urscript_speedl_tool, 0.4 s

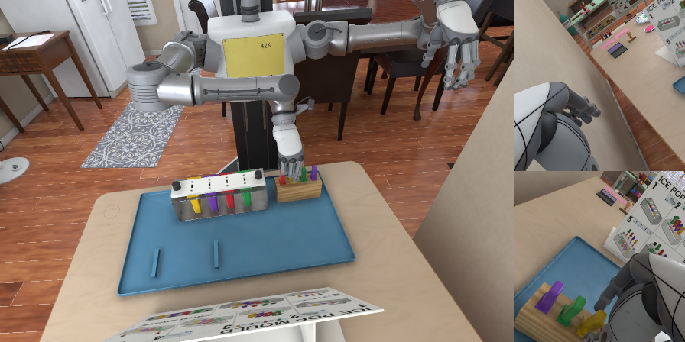R 71 571 596, 0 100 0, 12 0 -99, 16, tips 15 27 134, 17 71 135, 7 47 80, -11 43 71. L 421 317 664, 0 100 0, -12 0 99, 104, tips 9 10 133, 25 -112 135, 7 -113 135, -11 -113 131. Base. Camera 1403, -4 68 73, 100 6 0

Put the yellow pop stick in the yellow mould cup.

speedl(in_tool([0.000, 0.000, 0.000, 0.00, 0.00, 0.00]), a=5) # right
rq_move(254) # right
set_thumb([-0.001, 0.002, 0.001]) # right
set_index([0.000, -0.011, 0.000]) # right
set_middle([0.000, 0.000, 0.000]) # right
set_ring([0.000, 0.000, 0.000]) # right
speedl(in_tool([0.000, 0.000, 0.000, 0.00, 0.00, 0.00]), a=5) # left
rq_move(0) # left
set_thumb([0.000, 0.000, 0.000]) # left
set_index([0.000, 0.000, 0.000]) # left
set_middle([0.000, 0.000, 0.000]) # left
set_ring([0.000, 0.000, 0.000]) # left
set_base([0.000, 0.000, 0.000])
